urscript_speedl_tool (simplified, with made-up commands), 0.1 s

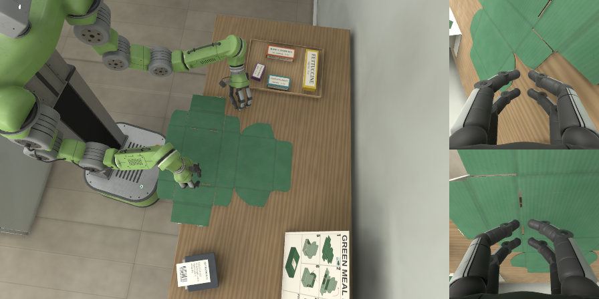R -105 1229 319, 29 96 -4, 13 0 99, 13, tips 18 -14 147, 18 14 147, -18 14 147, -18 -14 147. L 88 1230 644, 14 77 -63, -52 59 61, 12, tips 18 14 147, 18 -15 147, -18 -14 146, -18 14 146. Base. Camera 2089, 1 94 34, 100 -1 0

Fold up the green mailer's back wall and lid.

right: speedl(in_tool([0.104, 0.105, -0.029, -0.02, 0.29, 0.00]), a=5)
right: rq_move(230)
right: set_thumb([0.000, 0.000, 0.000])
right: set_index([0.000, 0.000, 0.000])
right: set_middle([0.000, 0.000, 0.000])
right: set_ring([0.000, 0.000, 0.000])
left: speedl(in_tool([-0.014, -0.023, -0.003, 0.37, 0.42, -0.80]), a=5)
left: rq_move(231)
left: set_thumb([0.000, 0.000, 0.000])
left: set_index([0.000, 0.000, 0.000])
left: set_middle([0.000, 0.000, 0.000])
left: set_ring([0.000, 0.000, 0.000])
set_base([0.000, 0.000, 0.00])
